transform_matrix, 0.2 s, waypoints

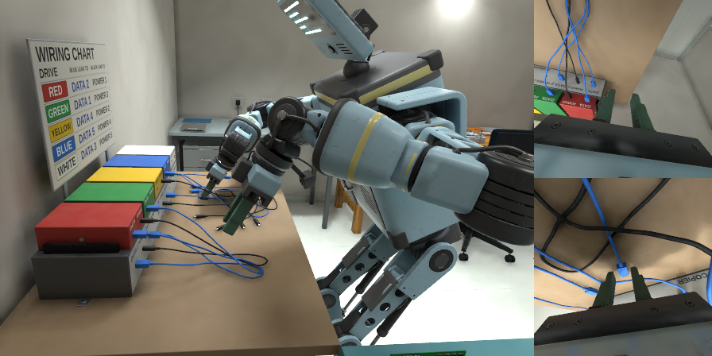R 528 -182 826, 48 -12 -87, 25 97 0, 28. L 451 391 1003, 49 1 -87, 0 100 1, 28. Base. Camera 458 948 1288, -11 -93 -34, -99 10 5
right matrix: -0.841 0.254 0.478 0.528 0.221 0.967 -0.124 -0.182 -0.493 0.002 -0.870 0.826; gripper: 0.028
left matrix: -0.871 0.002 0.492 0.451 0.005 1.000 0.005 0.391 -0.492 0.007 -0.871 1.003; gripper: 0.028
base: 0.000 0.000 0.000

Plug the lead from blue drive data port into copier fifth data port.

right matrix: -0.841 0.254 0.478 0.531 0.222 0.967 -0.124 -0.182 -0.494 0.002 -0.869 0.818
